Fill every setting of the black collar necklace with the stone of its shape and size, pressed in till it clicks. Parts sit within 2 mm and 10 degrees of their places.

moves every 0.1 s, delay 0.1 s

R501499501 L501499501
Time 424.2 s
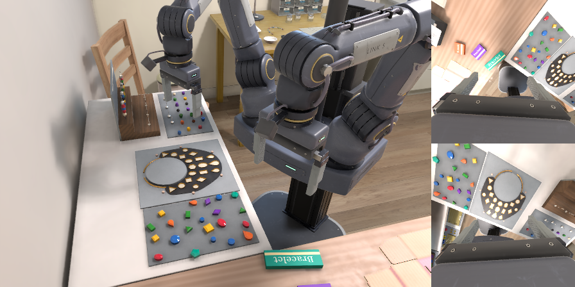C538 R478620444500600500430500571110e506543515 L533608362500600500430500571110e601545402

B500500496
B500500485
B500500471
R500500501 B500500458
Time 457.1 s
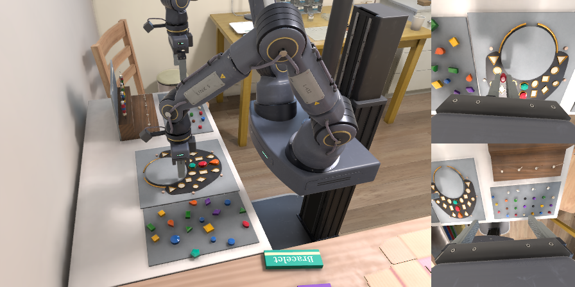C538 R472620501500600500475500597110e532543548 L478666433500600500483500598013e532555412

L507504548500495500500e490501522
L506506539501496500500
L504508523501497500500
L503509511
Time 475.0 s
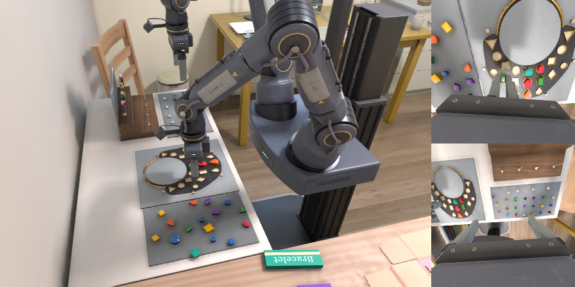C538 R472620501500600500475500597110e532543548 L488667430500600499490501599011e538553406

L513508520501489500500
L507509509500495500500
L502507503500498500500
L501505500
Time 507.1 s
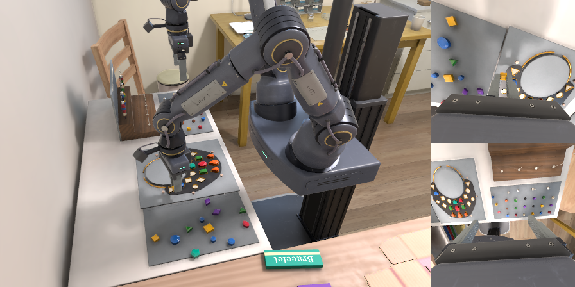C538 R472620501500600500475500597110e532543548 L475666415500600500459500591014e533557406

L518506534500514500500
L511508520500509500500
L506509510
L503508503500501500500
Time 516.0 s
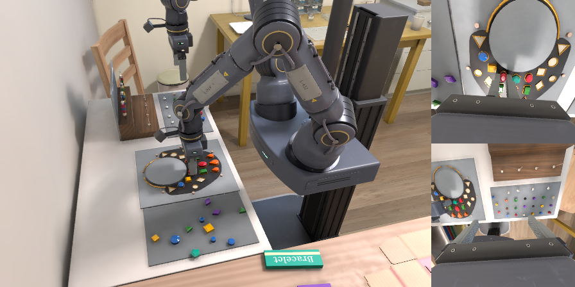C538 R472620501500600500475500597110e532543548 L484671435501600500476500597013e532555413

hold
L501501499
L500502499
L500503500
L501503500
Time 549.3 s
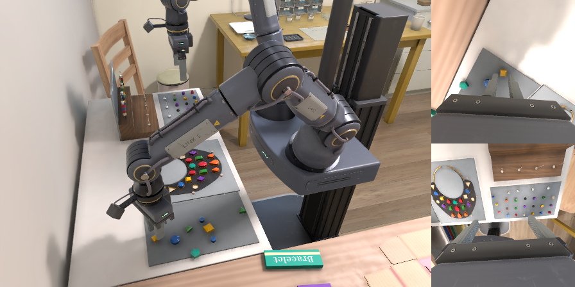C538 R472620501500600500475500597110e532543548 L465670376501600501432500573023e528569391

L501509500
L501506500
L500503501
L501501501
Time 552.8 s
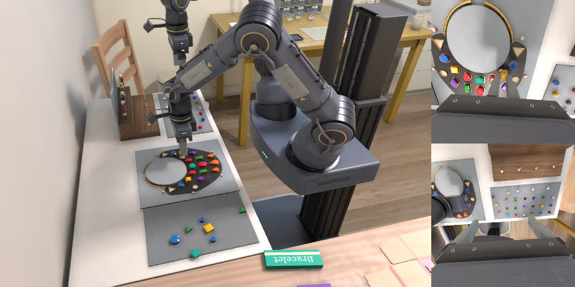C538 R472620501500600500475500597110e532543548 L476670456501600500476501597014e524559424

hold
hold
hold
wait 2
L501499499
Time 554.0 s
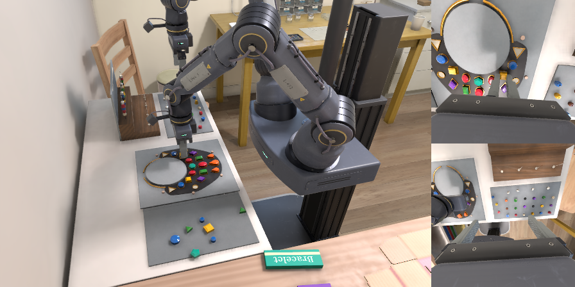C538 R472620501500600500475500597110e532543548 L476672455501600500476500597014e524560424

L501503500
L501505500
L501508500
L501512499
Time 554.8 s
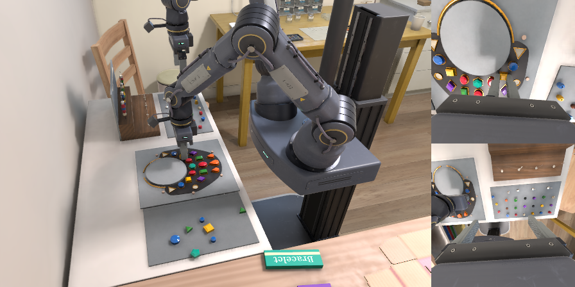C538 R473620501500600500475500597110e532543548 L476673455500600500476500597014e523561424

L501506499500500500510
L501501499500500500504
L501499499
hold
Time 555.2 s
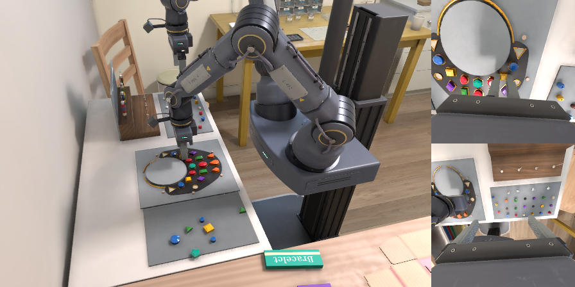C538 R472620501500600500475500597110e532543548 L476673455500600500476500597018e523560424

hold
L502498498
L502493500
L501487499
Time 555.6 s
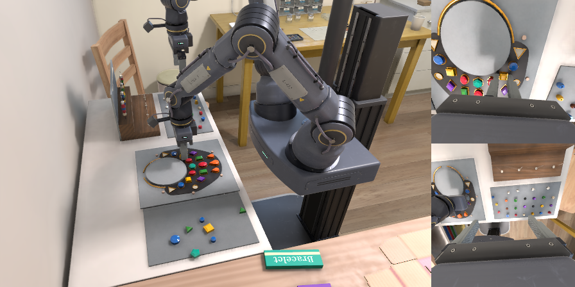C538 R472620501500600500475500597110e532543549 L476672455500600500476500597018e524560424

L502483493500501500500
L503483486500503500500
L505489471500505500500
L506496457500507500500
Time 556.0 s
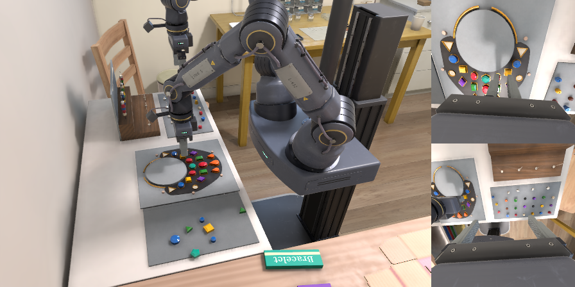C538 R472620501500600500475500597110e532543548 L477666448500600500480500598018e529556419

L507499449500508500500
L507500445500509500500
L508500443500510500500
L508499445500510500500
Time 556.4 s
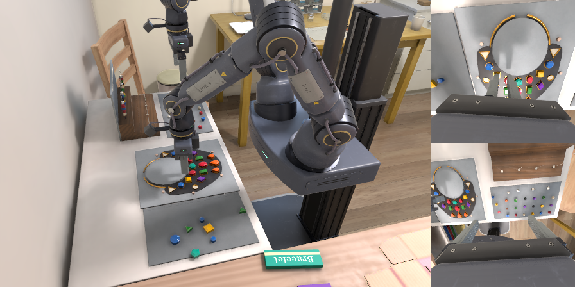C538 R472620501500600500475500597110e532543548 L479666425500600500494500600018e535555405

L508499444499509500500
L508500445499509500500
L508501443500510500500e514506473
L507501445500509500500e512507475
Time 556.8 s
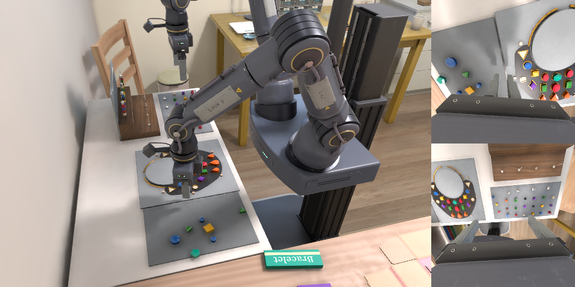C538 R472620501500600500475500597110e532543549 L482666401500600500508500600018e542557394

L507501449499508500500e510507480
L506501458499508500500
L504501473
L502501487500502500500
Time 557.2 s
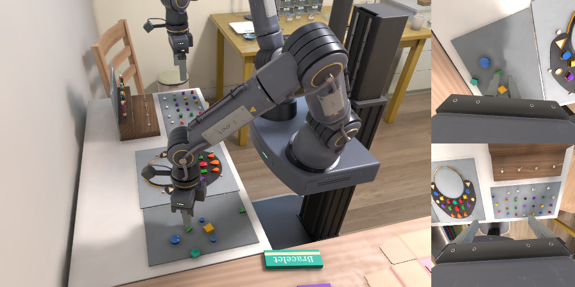C538 R472620501500600500475500597110e532543549 L485667382500600500519500598018e546559387

L501500496
hold
hold
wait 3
L500499502
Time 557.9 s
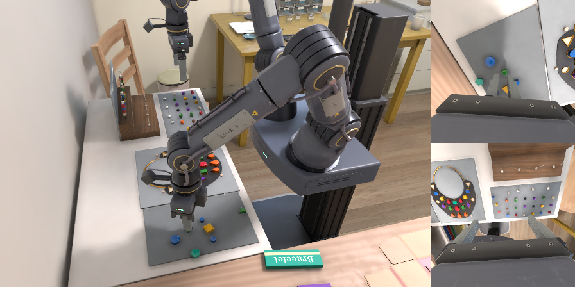C538 R472620501500600500475500597110e532543548 L485667381500600500519500598018e546559386

hold
hold
hold
L501501500500500500511
L501503500
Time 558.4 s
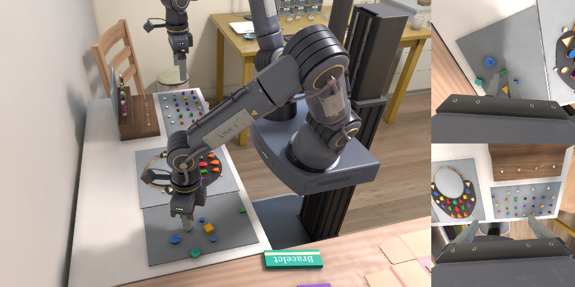C538 R472620501500600500475500597110e532543548 L485667381500600500519500598018e546559387

L501505500
L501506501
L501507501500501500500
L501508500
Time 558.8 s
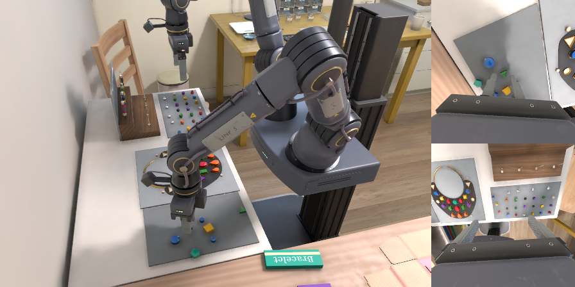C538 R472620501500600500475500597110e532543548 L485670381501600500520500598029e544561386

L501507500
L501506500
L501504500
L501503500
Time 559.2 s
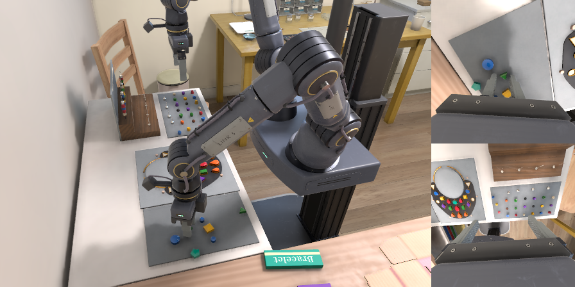C538 R472620501500600500475500597110e532543548 L485673381501600500520500598029e543562385

hold
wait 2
L500499501500500500471
hold
hold
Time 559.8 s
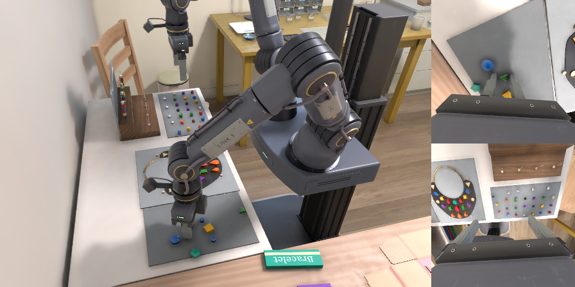C538 R472620501500600500475500597110e532543548 L485674381501600500520500598029e542562385

hold
hold
hold
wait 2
L501493500
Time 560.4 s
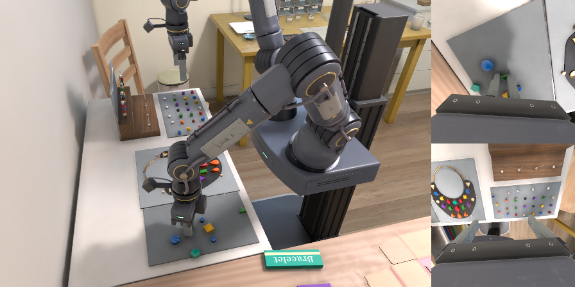C538 R472620501500600500475500597110e532543548 L485674381501600500520500598015e542562385

L501486501
L498482507
L494483516
L488488530500501500500
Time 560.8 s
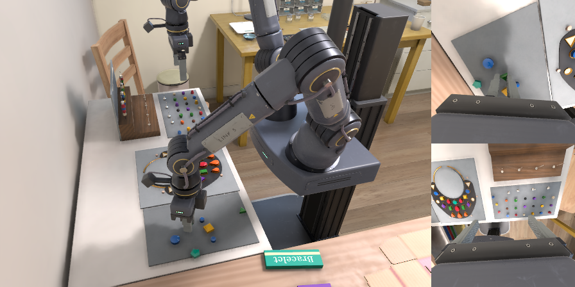C538 R472620501500600500475500597110e532543548 L484668383501600500520500598015e544559388

L483495543500502500500
L479500553500503500500
L478501556500503501500
L481504548500502501500
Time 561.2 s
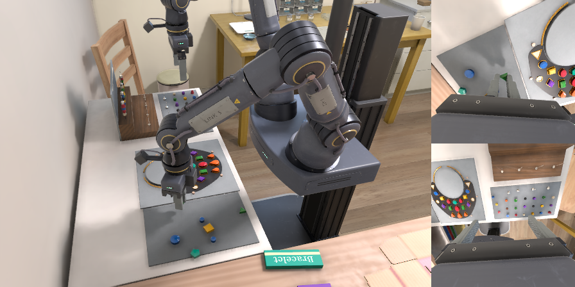C538 R472620501500600500475500597110e532543548 L476666403501600500524500597015e536560395

L485506538500502500500
L491509524
L496509511
L499507503
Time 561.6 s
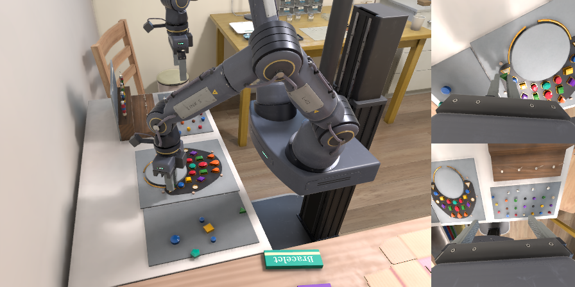C538 R472620501500600500475500597110e532543548 L470670417501600500526500597015e529563400

L501505500
hold
hold
hold
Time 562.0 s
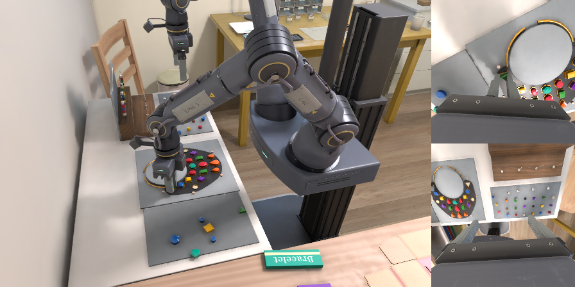C538 R472620501500600500475500597110e532543549 L470672417501600500526500597015e528563400

hold
hold
hold
L501499499
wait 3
L500501501500501500500
L500502501
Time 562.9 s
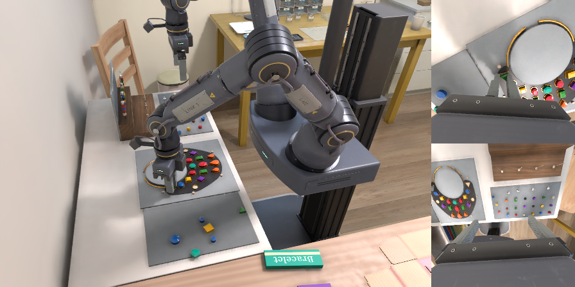C538 R472620501500600500475500597110e532543548 L470672417501600500526500597015e528563400

L501503501
L501503500
L501505500
L501508500
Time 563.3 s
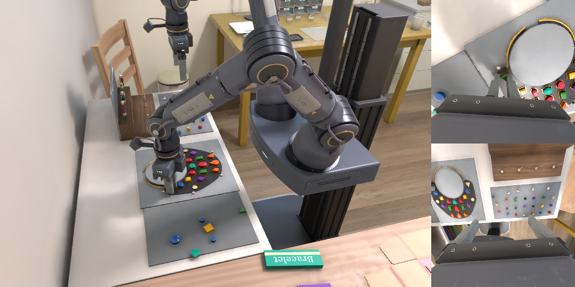C538 R472620501500600500475500597110e532543548 L470673417501600500527500596015e527564400

L501512500
L501516500500500500500
hold
L502514500
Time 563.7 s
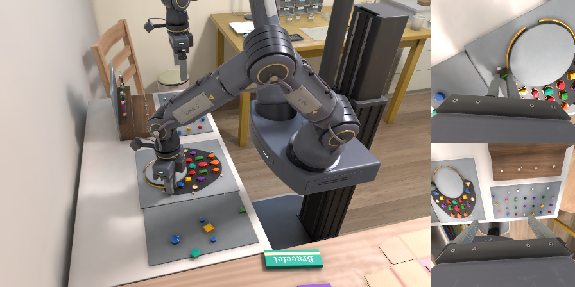C538 R473620501500600500475500597110e532543548 L470673417500600500527500596016e527564400

hold
hold
L502507500500500499510
L501501500500500499506
L501499500
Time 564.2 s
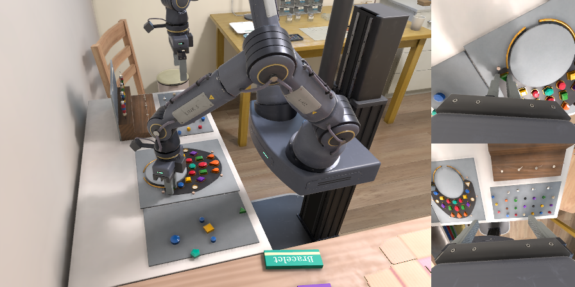C538 R472620501500600500475500597110e532543548 L470673417500600500527500596015e527564400

hold
hold
L502498500
L501493500
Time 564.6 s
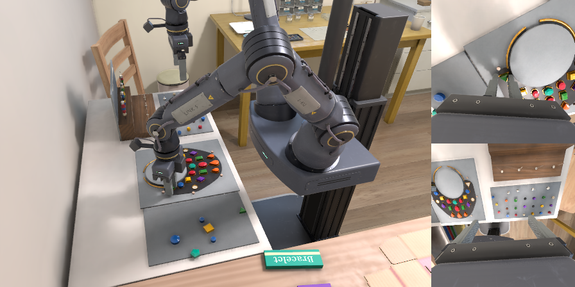C538 R472620501500600500475500597110e532543549 L470673417501600500527500596021e527564400

L502487500
L507483498500498500500
L516483495500495500500
L530489489500491500500
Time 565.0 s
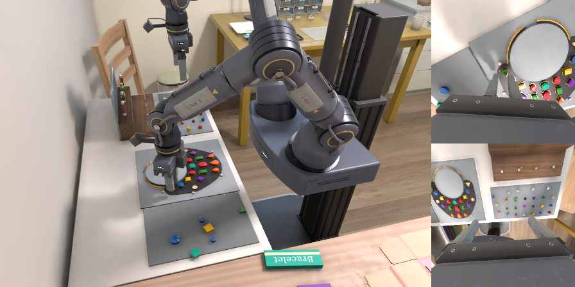C538 R472620501500600500475500597110e532543549 L472668416501600500524500597021e530562400

L544495484500487500500
L553499481500484500500
L557500480500482500500
L558501479500482500500
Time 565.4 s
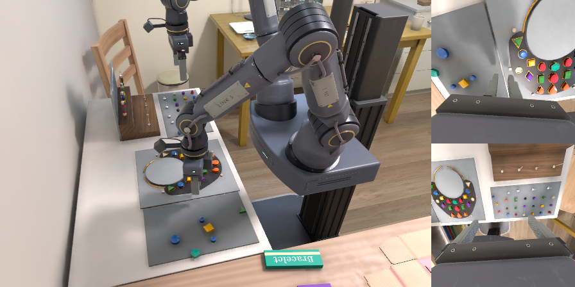C538 R472620501500600500475500597110e532543548 L494666408500600500500500600021e548551398

L557501479500483500500
L551501482500485500500
L544502485500486499500
L529502490500491499500
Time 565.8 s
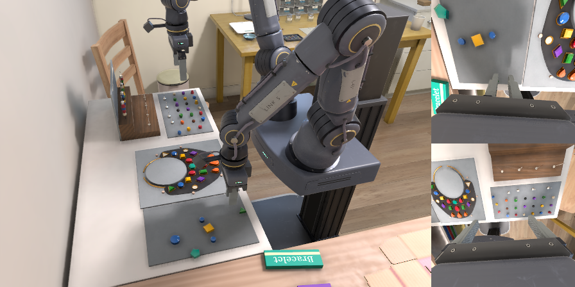C538 R472620501500600500475500597110e532543548 L516667400500600500476500597021e565546397

L515501495500496499500
L506500498
hold
L501499500
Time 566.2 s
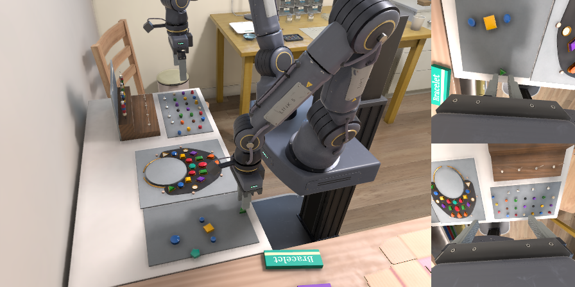C538 R472620501500600500475500597110e532543548 L520667398501600500473500596021e567546397

hold
L501500501500500501507
L500501501
L500502500
L501505500
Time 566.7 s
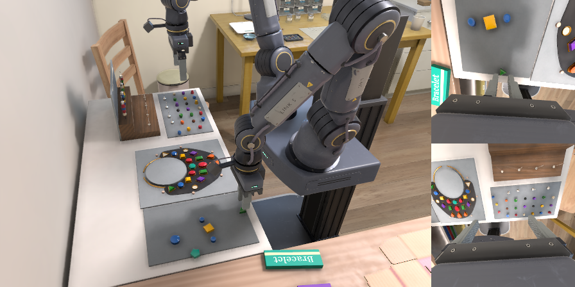C538 R472620501500600500475500597110e532543548 L520668398500600500473500596021e567546397

L501507500
L501508501
L501508501
L501507500
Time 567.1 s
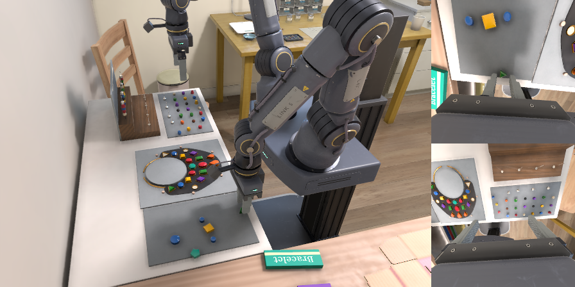C538 R472620501500600500475500597110e532543548 L520671398500600500473500596028e563547396

L501506500
L501504500
L501503501
hold
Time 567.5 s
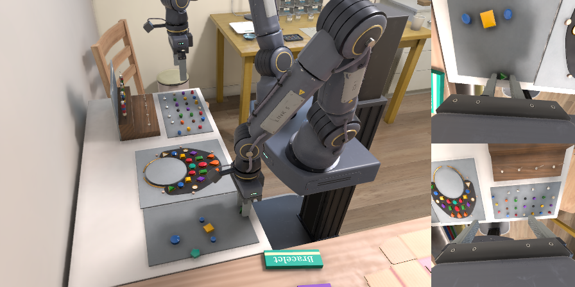C538 R472620501500600500475500597110e532543548 L520673398500600500473500596028e561548396

hold
hold
L500499500500500500472
hold
hold
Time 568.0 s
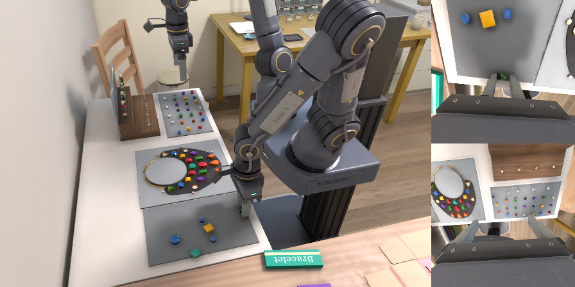C538 R472620501500600500475500597110e532543548 L520673398500600500473500596028e561548396

hold
hold
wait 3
L501493500
L500487501
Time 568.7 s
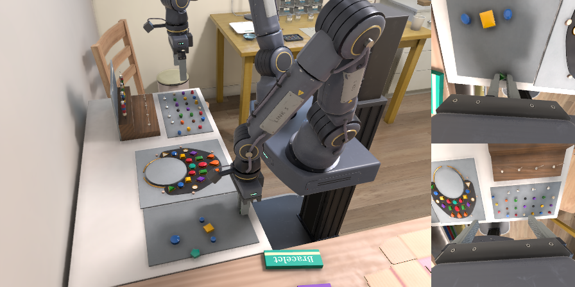C538 R472620501500600500475500597110e532543548 L520673398500600500473500596015e561548396

L497483505500499500500
L491483511500497500500
L479488521500495500500
L470495531500493500500
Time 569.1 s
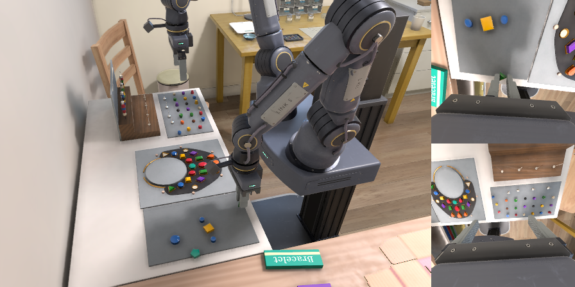C538 R472620501500600500475500597110e532543548 L517666402500600500470500595015e564546398

L465499537500492500500
L462500540500492500500e463508510
L461500541500491500500
L460499541500491501500
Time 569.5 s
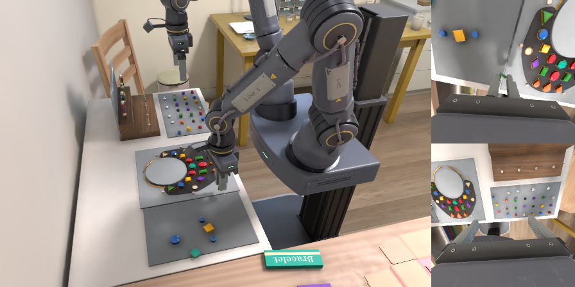C538 R472620501500600500475500597110e532543548 L501666418501600500459501591015e548549404

L460499541500491501500
L460500541501491500500
L460500541501491500500
L460499540500491501500
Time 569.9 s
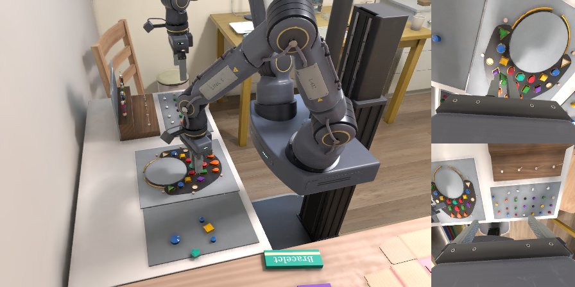C538 R472620501500600500475500597110e532543548 L483666436501600500446501584015e533554414

L460500541500491501500
L462501539500491501500
L467504534500492501500
L475507526501494501500
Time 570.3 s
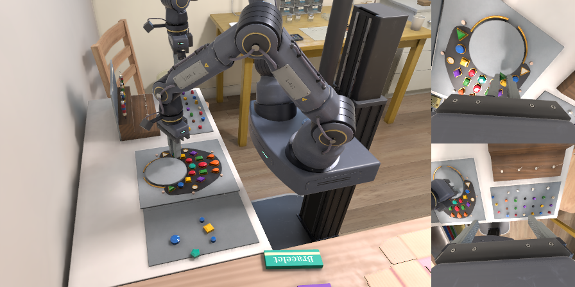C538 R472620501500600500475500597110e532543548 L466667453501600500435501576015e521562427

L485508516
L493508507500499501500
L499507501
L501505500
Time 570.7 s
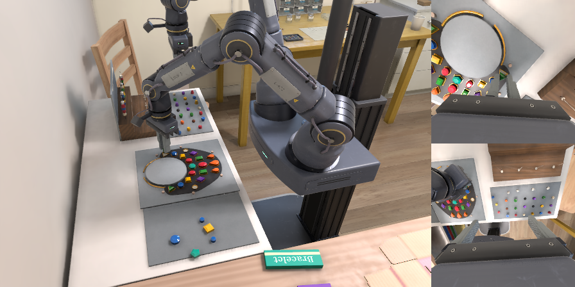C538 R472620501500600500475500597110e532543549 L460671460500600500432500573015e517566431

hold
hold
L501499499
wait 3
L501500500
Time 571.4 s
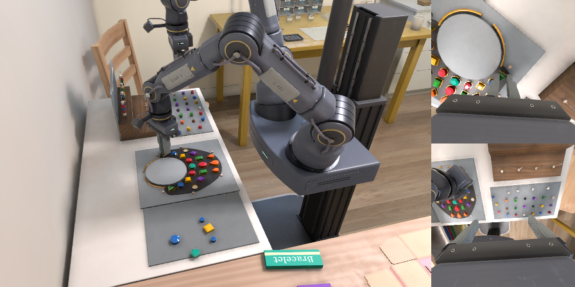C538 R472620501500600500475500597110e532543549 L460671459500600500432500573015e517567431

L501502500
L501503499
L501503499
L501505500
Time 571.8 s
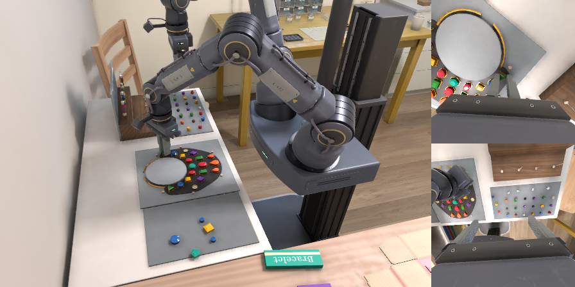C538 R472620501500600500475500597110e532543548 L460673459500600500432500573015e516567431

L501509500
L501513500
L501516500
L501516499
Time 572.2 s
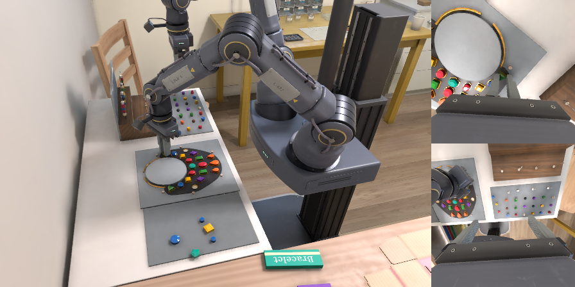C538 R473620501500600500475500597110e532543548 L460673459500600500432500573015e516567431

hold
hold
L501507500501500499510
L501501500501500499505
L501499500
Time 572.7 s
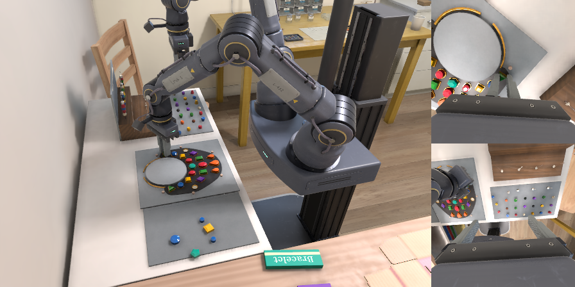C538 R472620501500600500475500597110e532543548 L460673459501600500432500573015e516568431

hold
hold
L501498500
L501493500
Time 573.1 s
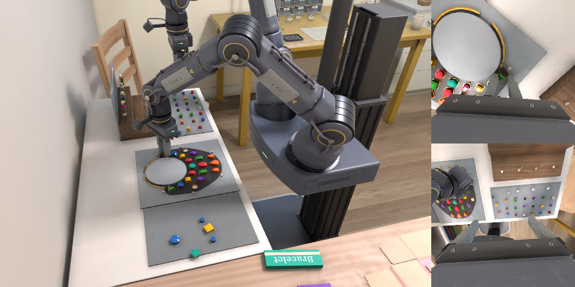C538 R472620501500600500475500597110e532543549 L460673460501600500432500573020e516568431

L502487499
L504483494
L507483486500501500500
L513489473500502500500e512488479
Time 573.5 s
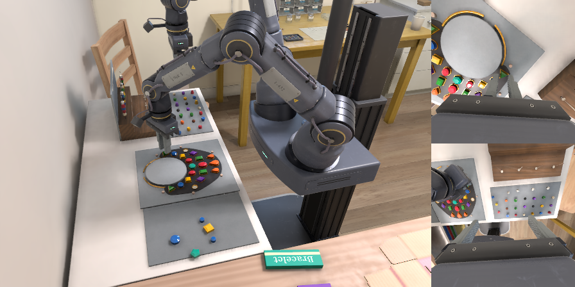C538 R472620501500600500475500597110e532543549 L461668458501600501432500573020e519564428

L519496460500502500500e515488472
L524499451500503500500e519488469
L526500448499503500500e521488469
L526499447499503500500
